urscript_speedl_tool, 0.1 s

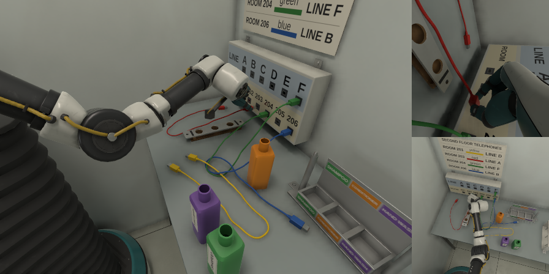R 139 347 640, 66 70 27, -37 -1 93, 3, tips 15 33 124, 16 57 126, 6 45 63, -10 43 56, -22 42 51. Base. Camera 442, -1 60 80, 100 2 0

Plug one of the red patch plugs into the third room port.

speedl(in_tool([-0.004, -0.002, 0.013, -0.10, -0.01, -0.03]), a=5)
rq_move(255)
set_thumb([0.000, 0.000, 0.000])
set_index([0.000, 0.000, 0.000])
set_middle([0.000, 0.000, 0.000])
set_ring([0.000, 0.000, 0.000])
set_little([0.000, 0.000, 0.000])
set_base([0.000, 0.000, 0.00])
